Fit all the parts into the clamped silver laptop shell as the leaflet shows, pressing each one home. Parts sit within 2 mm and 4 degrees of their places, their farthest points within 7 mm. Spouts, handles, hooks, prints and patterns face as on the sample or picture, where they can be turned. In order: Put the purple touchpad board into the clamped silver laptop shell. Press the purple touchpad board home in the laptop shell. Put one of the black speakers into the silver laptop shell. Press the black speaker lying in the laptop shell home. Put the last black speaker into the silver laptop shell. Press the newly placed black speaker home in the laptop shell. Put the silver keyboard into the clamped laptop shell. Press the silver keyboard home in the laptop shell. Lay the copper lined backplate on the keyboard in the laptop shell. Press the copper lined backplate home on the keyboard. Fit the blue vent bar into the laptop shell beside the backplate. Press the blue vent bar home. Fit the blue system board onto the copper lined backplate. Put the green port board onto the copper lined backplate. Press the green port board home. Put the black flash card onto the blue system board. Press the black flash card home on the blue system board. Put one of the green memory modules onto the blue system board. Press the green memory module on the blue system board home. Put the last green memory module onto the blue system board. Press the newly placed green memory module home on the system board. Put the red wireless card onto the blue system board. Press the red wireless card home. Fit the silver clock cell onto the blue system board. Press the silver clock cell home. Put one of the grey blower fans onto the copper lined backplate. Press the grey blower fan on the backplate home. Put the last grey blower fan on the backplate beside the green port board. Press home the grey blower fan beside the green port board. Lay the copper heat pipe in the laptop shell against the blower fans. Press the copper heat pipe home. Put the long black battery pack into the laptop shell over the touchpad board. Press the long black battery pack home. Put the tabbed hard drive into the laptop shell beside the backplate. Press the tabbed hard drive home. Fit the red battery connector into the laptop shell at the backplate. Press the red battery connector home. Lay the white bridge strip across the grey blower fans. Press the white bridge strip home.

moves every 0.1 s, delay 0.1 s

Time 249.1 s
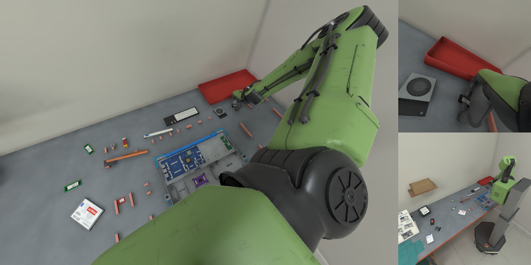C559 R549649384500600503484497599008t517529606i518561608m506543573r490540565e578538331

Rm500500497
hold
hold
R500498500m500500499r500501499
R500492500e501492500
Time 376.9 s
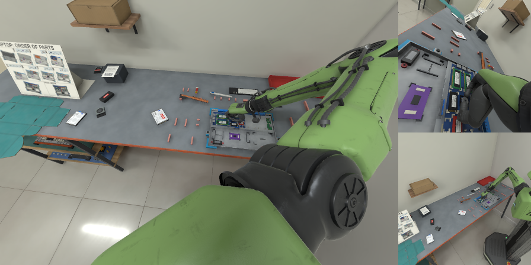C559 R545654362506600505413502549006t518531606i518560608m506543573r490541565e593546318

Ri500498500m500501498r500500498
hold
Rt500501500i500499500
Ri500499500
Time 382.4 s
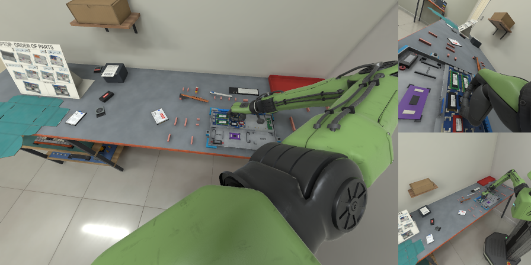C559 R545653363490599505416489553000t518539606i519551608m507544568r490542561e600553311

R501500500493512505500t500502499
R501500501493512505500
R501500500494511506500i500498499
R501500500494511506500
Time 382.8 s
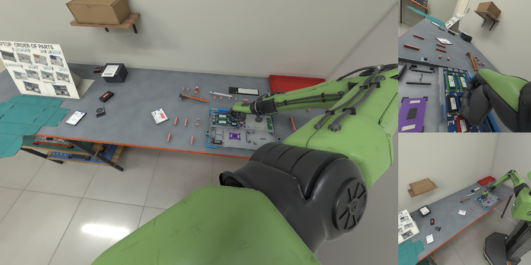C559 R545652363484599497427490567000t518539606i520551607m507544568r490542561e601554310

R501500500494512507500
R501500500494511507500
R500500500496507505500
hold
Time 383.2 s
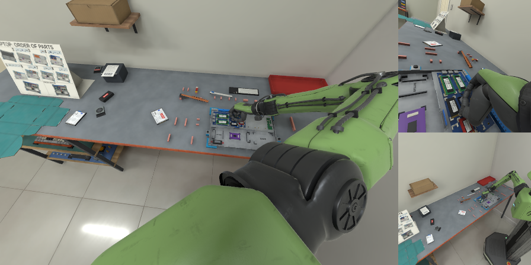C559 R545653363473596492439489579000t518539606i520551607m507544568r490542561e602557307

hold
hold
hold
R500498500
R500492500e500492500
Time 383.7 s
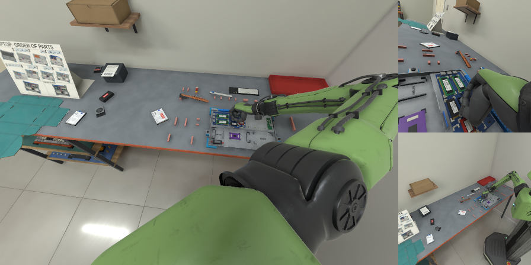C559 R545652363473596492440489579000t518539606i520551607m507544568r490542561e602557307

R500485500e500485500
R500483499e500483500
R500489499e500489500
hold
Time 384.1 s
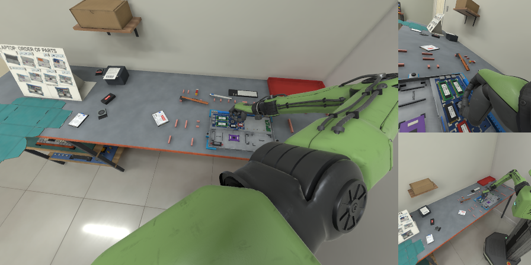C559 R545652363473596492440489579000t518539606i520551607m507544568r490542561e602557307

hold
hold
hold
hold
R499501500501500497500t500500499i500500499m500500501
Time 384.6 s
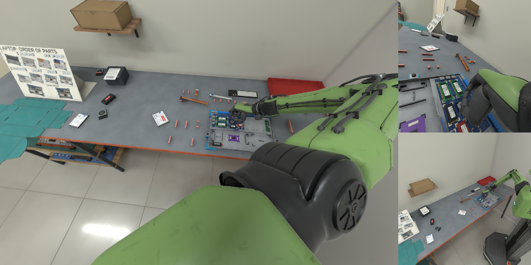C559 R545653363473596492440490579000t518539606i520551607m507544568r490542561e602557307

R498502500502500494500t500495501i499507500m500500503r500499502
R498503500503500491500t500490501i499513501m500500505r500499505
R498503500504500490500t500489502i498513501m500500505
R497503498505500489500
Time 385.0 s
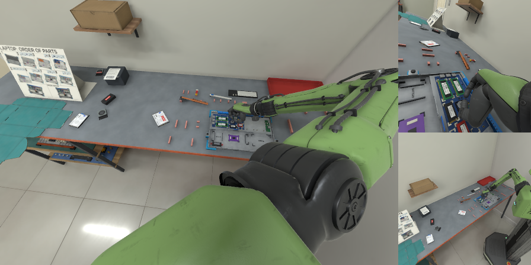C559 R545654363483598496439493579007t517531607i519562608m507544573r490541565e601554310

R498502498505500488500t500498500i499503500
R499501498504500490500
R499500498503500492500
hold
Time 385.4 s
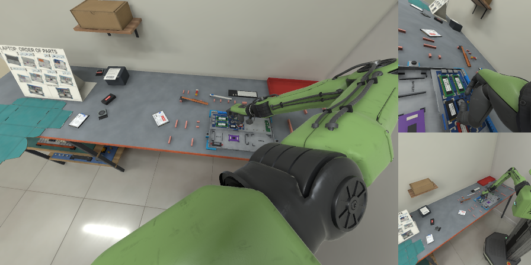C559 R545655362497600502438497578011t517529607i518565608m507544574r490541566e599551313

hold
hold
R500502500
R500508500e500508500
R500513500e500513500
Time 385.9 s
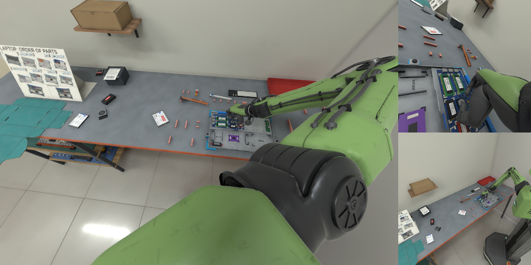C559 R545655362498600502438497578011t518529607i518565608m507544574r490541566e598552313

R500513500e500513500
R500507501e500507501
R499502500
hold
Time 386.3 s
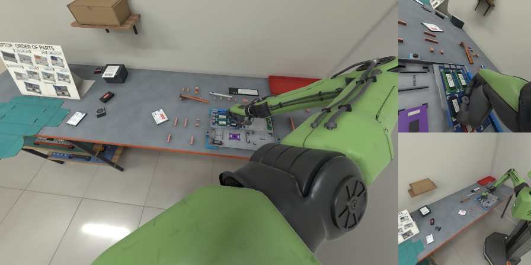C559 R545654362498600502438497578011t517529606i518565608m507544574r490541566e598551313

hold
hold
Rt500505500i500495500
hold
Ri500495500
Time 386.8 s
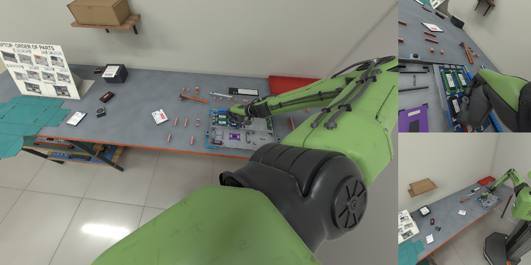C559 R545655362498600502438497578009t517530606i518564608m507544574r490541566e598551313

Rt500501500i500499500
Rt500499499i500498499m500500499r500500499
Rm500500498r500500498
Rt501500499i501497499m500500497
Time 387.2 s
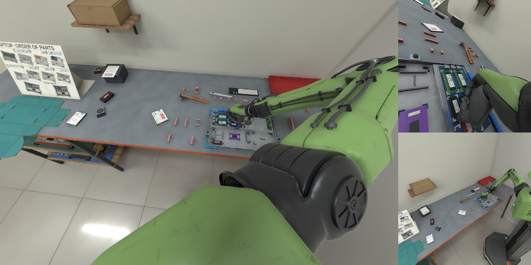C559 R545655362498600502438497578006t517532606i518562608m507544573r490541565e598551313

Rr500500498
hold
R500500500
Rm500500499
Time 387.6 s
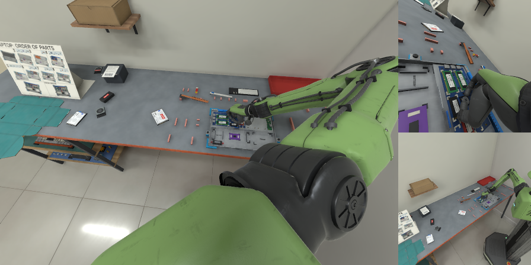C559 R545655362498600502438497578006t518532606i518561608m507544571r490541563e598551313

R500499500r500500499
R500497500
R500495500
Rt499500500i500498499
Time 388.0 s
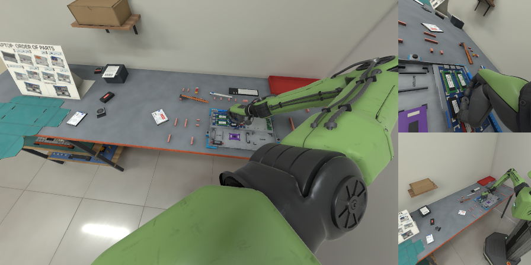C559 R545654362498600502438497578006t518532606i518561608m507544570r490541562e598551313

hold
hold
hold
R499499500500496499500
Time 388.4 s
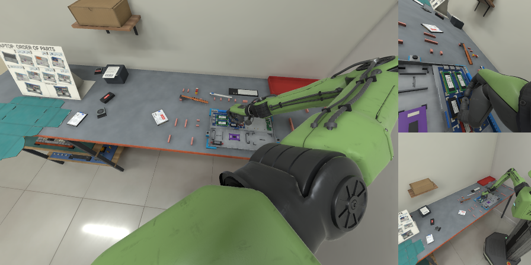C559 R545655362498600502438497578006t517531606i518561608m507544570r490541562e598551313

R499498500500491499500
R499497501500485499500
R499497501499482499500
R499496501499481499500
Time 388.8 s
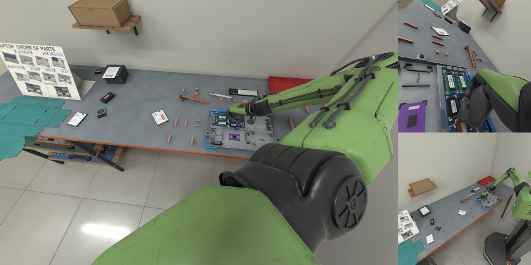C559 R545654363499600502425498566006t517531606i518561608m507544570r490541562e596549315

R499495500500481500500
R499494500500480500500
R500493500500480500500
R500492500500481500500
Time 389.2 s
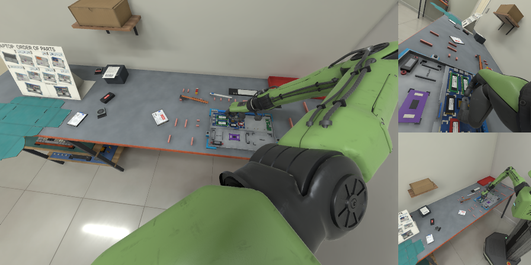C559 R545651363499600501410499543006t517531606i518561608m507544570r490541562e593546319

R500492499500481501500
R501493499500484501500
R501494499499488501500
R500497499499494501500
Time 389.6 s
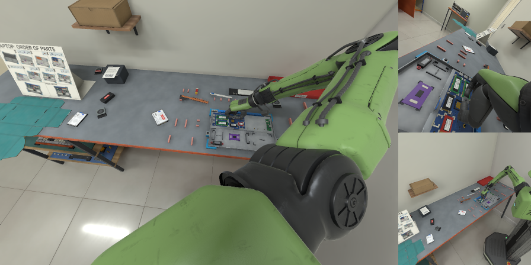C559 R545649362498600501403498523006t517531606i518561608m507544570r490541562e591544321

R499499499500497500500
R500500500
hold
hold
R500504500e501504499
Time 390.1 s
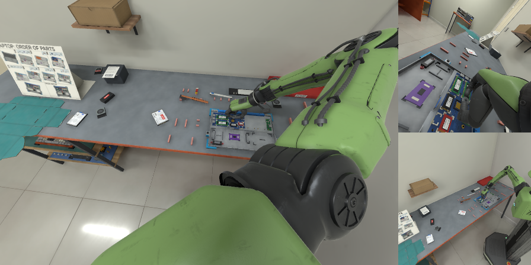C559 R545648362498600501402498519006t517531606i518561608m507544570r490541562e590543321

R500511500e501511499
R500516500e500516500
R500514500e500514500
Re500507500
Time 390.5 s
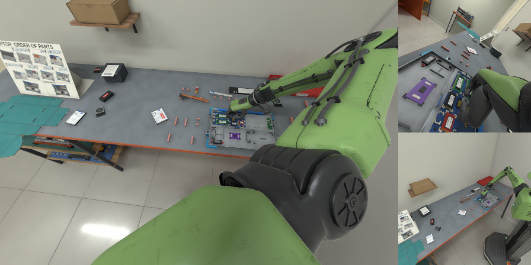C559 R545648362498600501402498519006t517531606i518561608m507544570r490541562e590544321

R499501500
hold
hold
hold
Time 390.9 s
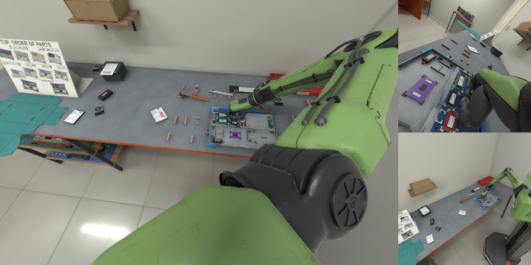C559 R545648362498600501402498519006t517531606i518561608m507544570r490541562e590543322

R501500500500501502500
R501500499501502504500
R501500499501502503500t501501499
hold
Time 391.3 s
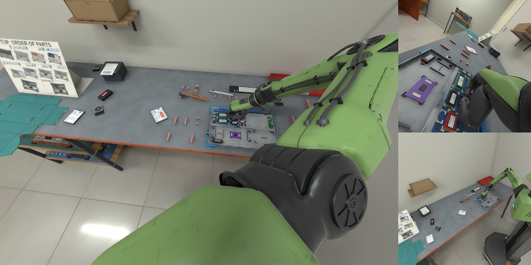C559 R545648362495600502402494521006t517531606i518561608m507544570r490541562e592545319

R499500501
hold
hold
R500499500501498499500
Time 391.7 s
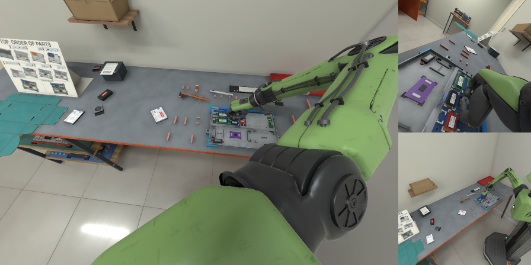C559 R545648362495600502402494521006t518532606i518561608m507544570r490541562e592545319

R499499501502497498500
hold
hold
R500500499500500500500
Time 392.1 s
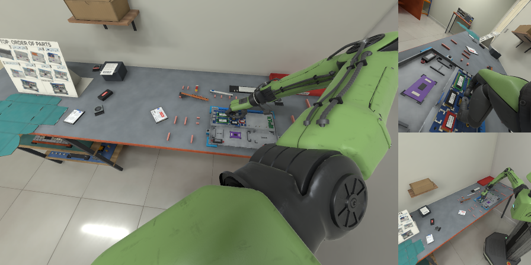C559 R545648363496600503402496518006t518532606i518561608m507544570r490541562e592544320

hold
hold
R501500499500499500500
R501500499500498500500
R501500499
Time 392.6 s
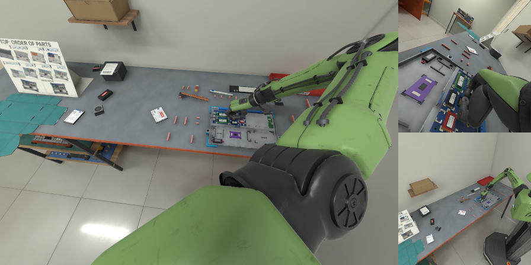C559 R545648362496600503402496518006t518532606i518561608m507544570r490541562e592544320

hold
hold
R500501500
R500504500e500504500
R500507500e500507500
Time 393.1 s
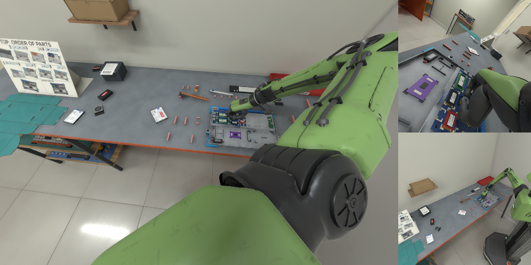C559 R545648362496600503401496516006t518532606i518561608m507544570r490541562e591544320

R500506500
hold
hold
hold
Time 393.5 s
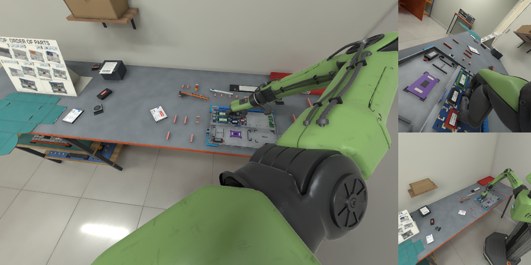C559 R545648362496600503401496516006t518532606i518561608m507544570r490541562e591544320

Rt499500500
Ri500499500
Rt500499500i500501500
Rt501498500i500502500
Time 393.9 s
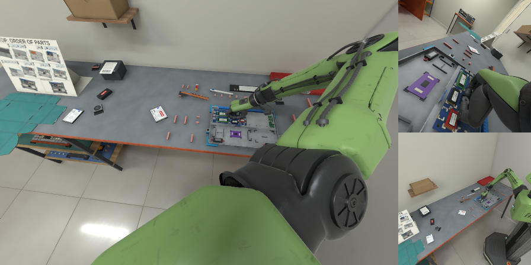C559 R545648362496600503401496516006t518532606i518561608m507544570r490541562e592544320

Rt501496500i500504500
Rt500497500i500504500m500500501r500500501
Ri499503500
Rm500500502r500500502
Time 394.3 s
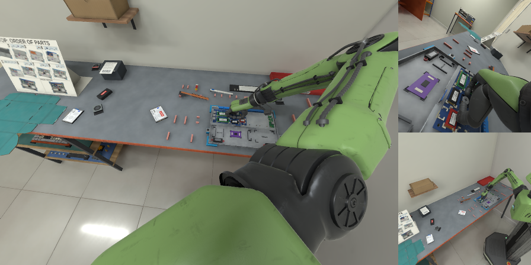C559 R545648362496600503401496516011t519528606i518565608m507544570r490541562e591544320

Rm500500502r500500502
Rm500500503r500500502
Rt499500501r500500502
hold
Rt499500500
hold
R500496500e499496501
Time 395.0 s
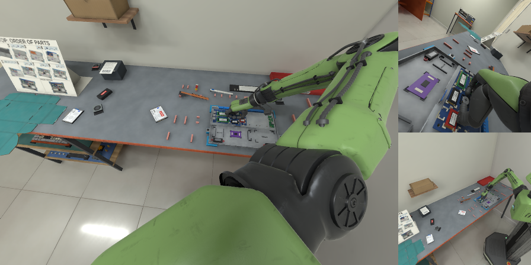C559 R545648362496600503401496516012t517528606i517566608m507544574r490541566e591544320

R500489500e499489501
R499483500e499483500
R499482499e500482500
R500488499e500488500
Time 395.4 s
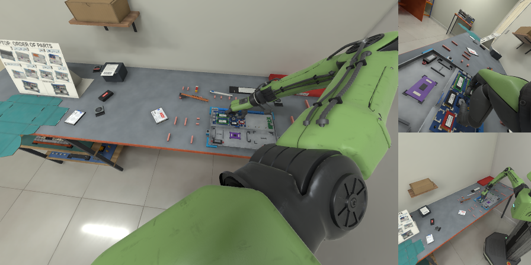C559 R545648362496600503401496516012t517528606i517566608m507544574r490541566e591544320

hold
hold
hold
hold
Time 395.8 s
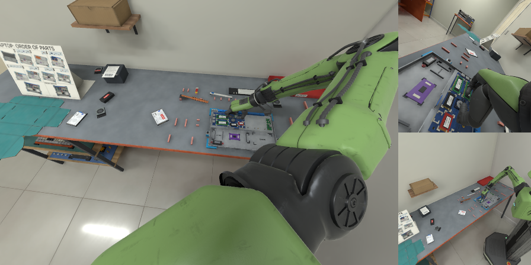C559 R545648362496600503401496516012t517528606i517566608m507544574r490541566e591544320

hold
Rt505502502i500504502m499500502
Rt527516502i499521509m499501518r500499508
Rt544534494i502548507m497533547r498509535
Rt543550480i504562493m498586541r495551553
Rt520556469i510554480m499605508r493593530
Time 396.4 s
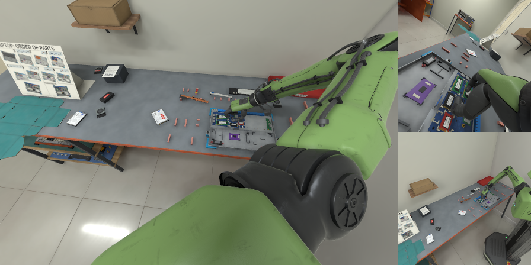C559 R545648362496600503401496516015t553549607i517601618m504557611r490542589e591544320

Rt495547470m501578480r494593497
Rt488527481i505509493m501523487r498548486
Rt493510493i500495505m500501498r500514491
Rt498493505i494474520m499472517r501491506
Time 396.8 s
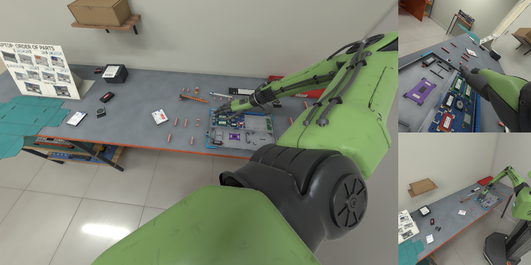C559 R545648362496600503401496516027t559602574i526641600m504647608r483637605e591544320

Rt494477513i490445528m499429512r502453515
Rt482462513i493421519m502405478r505413493
Rt469455502i497433506m503428455r506417457
Rt471463494i501460497m503468459r505453448
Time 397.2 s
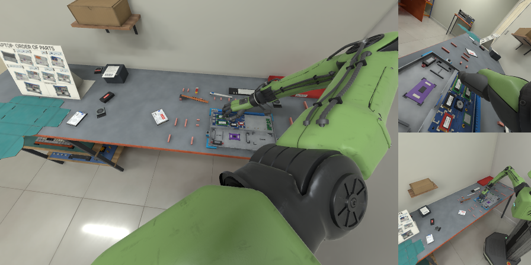C559 R545648362496600503401496516000t547575588i516574629m504558608r486567613e591544320

Rt481477494
Rt492491498i500498499m500498493
Rt494498497m500500494r500500496
R501500500
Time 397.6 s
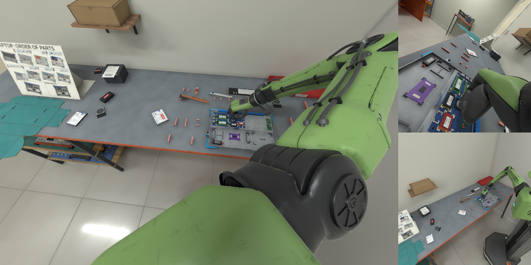C559 R545648362496600503401496516000t524544583i517548624m506543577r490540568e591544320

R503500501t499500498i500501501m500500498
R503500501t499500498
Ri500501500
Rt499500499
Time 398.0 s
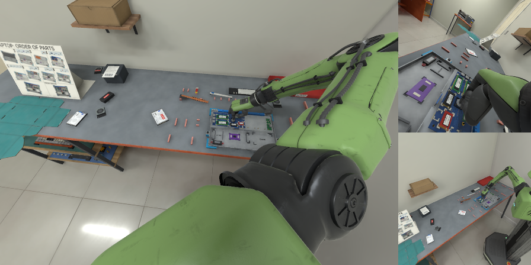C559 R546648363496600503401496516000t521544581i517548624m506544574r490540566e592544320

Ri500499500
Ri500500501
R500502500i500499500
R500508500i499500500e499508500
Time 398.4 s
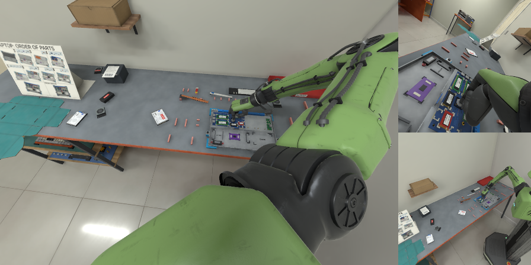C559 R546648363496600503401496516000t521544581i517548625m506544574r490540566e592544320

R500513500i500501500e499513500
R500513500e499513500
Re500509500
R504509499
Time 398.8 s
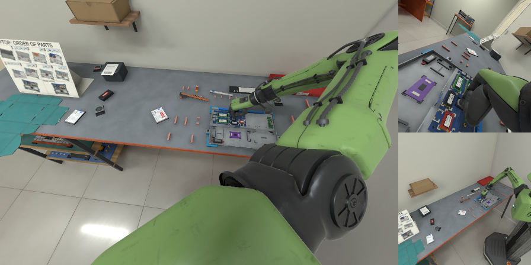C559 R546646364496600504401495516000t521544581i518543623m506544574r490540566e592544322

Ri499506503
hold
hold
R505509498i498508503
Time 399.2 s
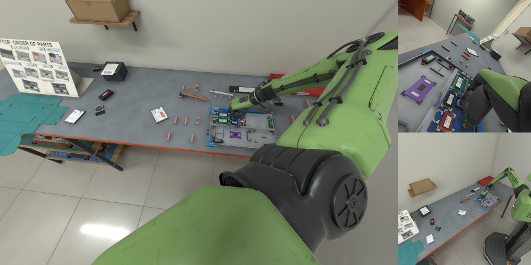C559 R545646364496600503401495516000t521544581i518543623m506544574r490540566e592544322

R505511498e502506498
R505512498i498509503e502507498
Ri498510503
Ri498510503
hold
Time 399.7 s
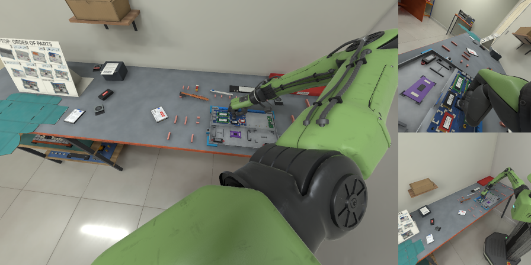C559 R545646365496600503401495516000t521543581i518541622m506544574r490540566e591543323

R506511498500500500500i498511504
Ri498512504
R506510498i498513504
R506504498e503498497
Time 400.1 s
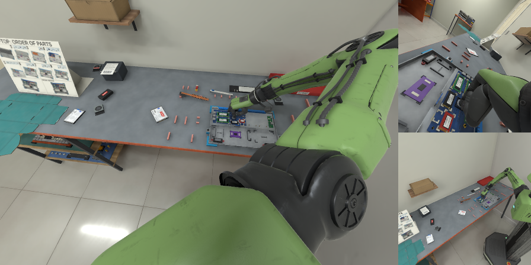C559 R545646365496600503401495515000t521543581i518541622m506544574r490540566e591543322

R506495498i497514504e503489497
R504484498i497514504e503481498
R501476498i498510503e501476499
R500475497i499500500e500476500
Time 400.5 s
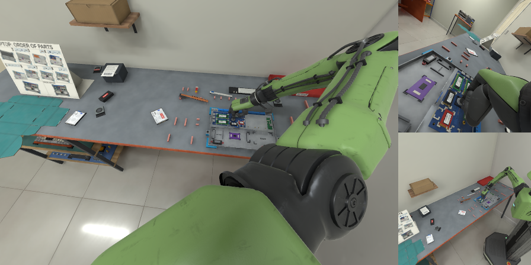C559 R546648362495600502401495516000t521544580i516552626m506544574r490540566e591543320

R500482498i501495499e500482500
R500492500i501493498
hold
hold
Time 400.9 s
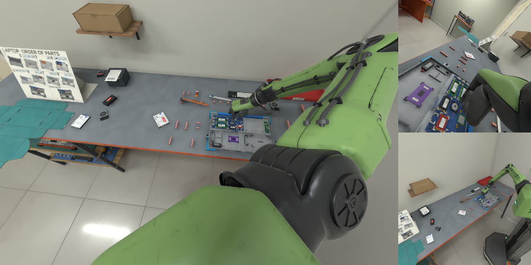C559 R546648363496600503401495516000t521544580i517549625m506544574r490540566e592545320

hold
hold
R500497499e500497500
R500491500e500490500
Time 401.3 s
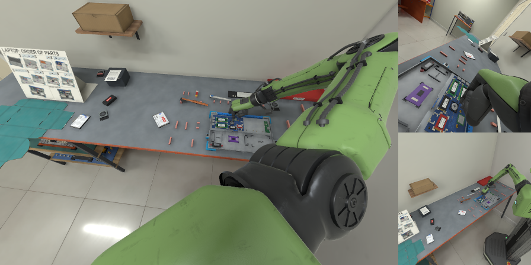C559 R546648363496600503401495516000t521544580i517548625m506544574r490540566e592544320

R500482499e499482500
R500475499e499477501
R500470499e499475501
R500471499e499475501
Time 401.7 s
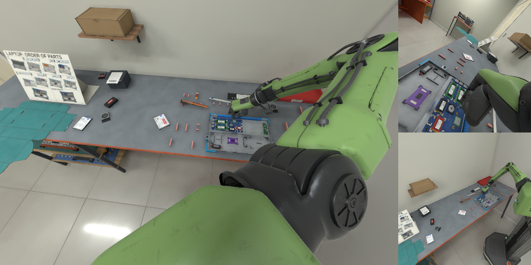C559 R546648363495600503401495516000t521544580i517548625m506544574r490540566e591543320

R501474499e499476501
R501480498e500478500
R501489498e500486500
hold
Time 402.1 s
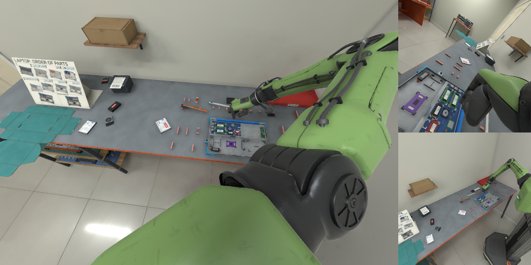C559 R546648363496600503401495516000t521544580i517548625m506544574r490540566e592544320

hold
hold
hold
hold
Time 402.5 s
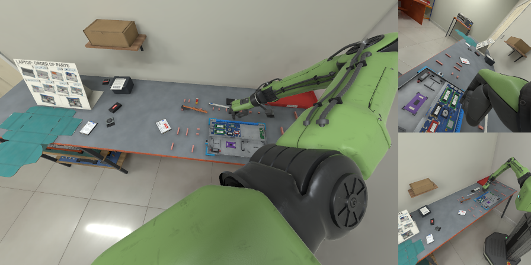C559 R546648362496600503401495516000t521544580i517548625m506544574r490540566e592544320

Rt500501505i499506502
Rt499495524i498523504
Rt496473541i497542502
Rt495449537i499548498
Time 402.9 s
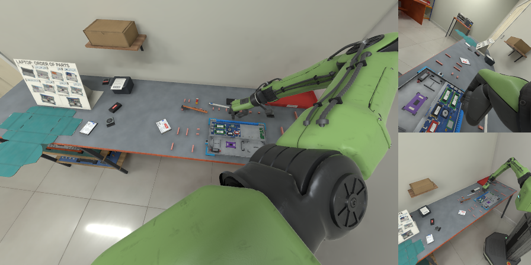C559 R546648363496600503401495516000t520543595i516562628m506544574r490540566e592544320

Rt496452520i500536495
Rt498468502
Rt499487497
hold
